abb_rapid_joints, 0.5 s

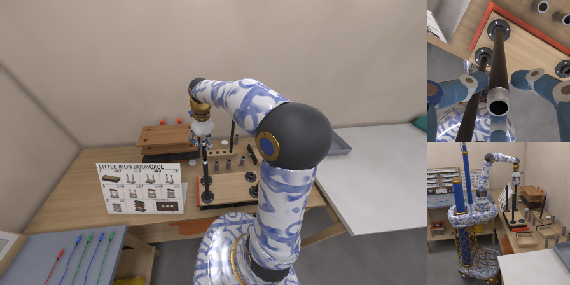R joints -4 11 19 97 -4 72 115, 453 143 1151, 0 0 -100, -2 -100 0, 27, tips 0 -21 146, 20 11 147, -19 11 147. Torso joints 583. Base. Head -6 46. Camera 20 143 1609, 69 -7 -72, -10 -100 0
MoveAbsJ [-3.8,11.3,18.6,97.0,-3.6,72.2,114.5], vmax, fine, tool0;
g_MoveTo 27.4;
Set_thumb [0.0,-20.9,146.2];
Set_index [19.6,11.2,146.7];
Set_middle [-18.8,10.6,146.8];
Set_torso [582.6];
Set_base [0.0,0.0,0.0];
Set_head [-5.7,45.7];

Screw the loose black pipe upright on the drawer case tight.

MoveAbsJ [-4.0,11.6,18.6,96.4,-3.6,72.9,115.0], vmax, fine, tool0;
g_MoveTo 13.2;
Set_thumb [0.0,11.8,128.1];
Set_index [-19.5,-11.2,118.0];
Set_middle [20.2,-11.8,117.1];
Set_base [0.2,0.1,0.0];
